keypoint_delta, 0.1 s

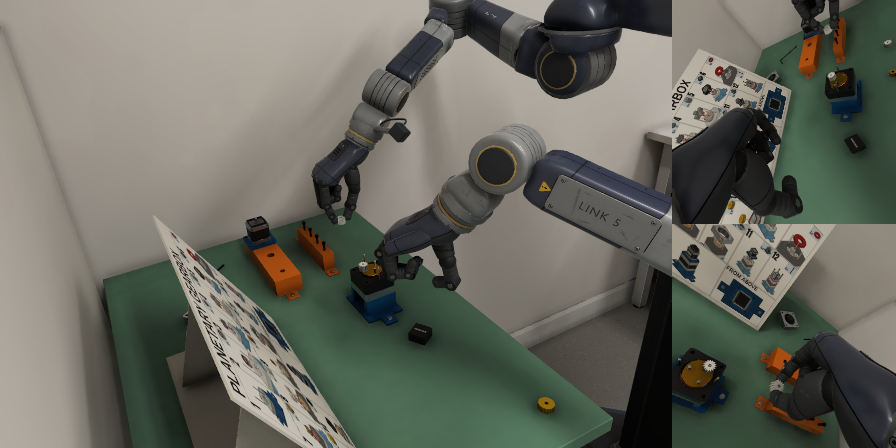R -34 457 886, -1 100 1, -93 0 -38, 3, tips 15 33 125, 16 57 126, 6 44 68, -10 41 60, -21 39 55. L 75 436 616, 0 100 0, 87 0 -49, 27, tips 16 -18 107, 16 -76 108, 6 -44 74, -10 -40 66, -22 -39 60. Base. Camera 607, -4 47 88, 100 9 0

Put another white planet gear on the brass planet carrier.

R527511453498499499507500501t501506499i500494498m500500501r500500501l500500500 L500500500504500498496500503t500500500m500500500r500500500l500500500 B500500500
